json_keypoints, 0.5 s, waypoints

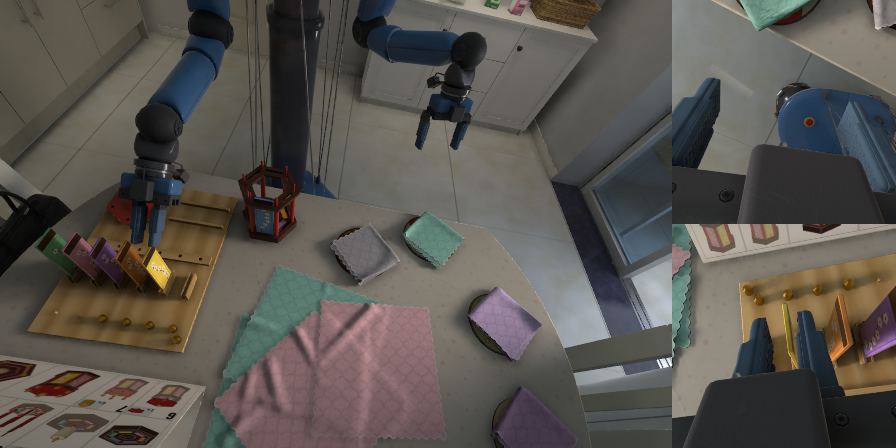R 586 -350 188, 73 -19 -65, -25 -97 0, 22. L 365 340 243, 26 0 -97, 0 -100 0, 94. Base. Camera 965 -120 768, -55 22 -81, 16 98 15
{"right": {"points": [497.7, -327.0, 266.2, 591.1, -329.6, 188.0, 580.6, -369.9, 187.9]}, "left": {"points": [333.7, 339.4, 358.6, 364.6, 282.6, 242.6, 365.0, 396.6, 242.9]}, "base": [0.0, 0.0, 0.000]}

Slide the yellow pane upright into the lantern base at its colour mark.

{"right": {"points": [521.1, -334.2, 244.7, 613.8, -337.2, 165.7, 602.9, -377.5, 165.5]}, "left": {"points": [333.5, 339.4, 358.7, 364.5, 282.6, 242.7, 364.8, 396.6, 243.0]}, "base": [0.1, 0.0, 0.000]}
